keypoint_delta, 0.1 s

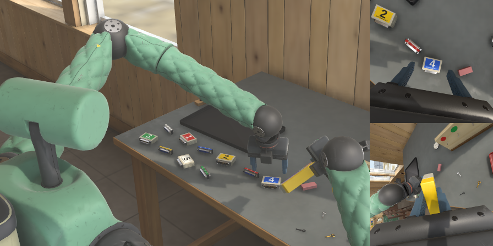R 281 860 1306, -6 61 79, 53 69 -49, 25. L 183 1012 1532, 8 94 33, 97 0 -25, 78. Camera 1080, -3 48 88, 100 7 0

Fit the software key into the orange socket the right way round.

R500500500514517488487482513 L501503500500499500500499501
